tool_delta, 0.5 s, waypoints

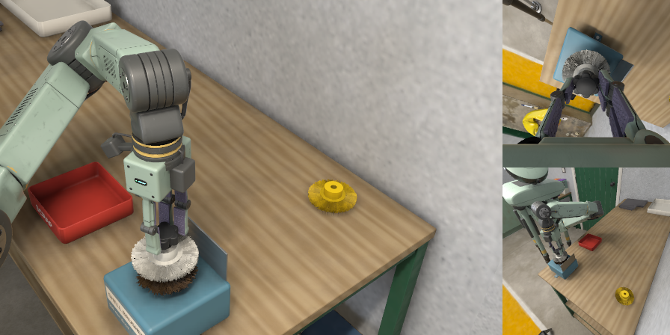R -102 589 619, 0 100 0, 43 0 90, 41. Base. Camera 1610, 3 60 80, 100 -4 0

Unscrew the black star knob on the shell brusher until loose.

R500500499500500379496 B500500500
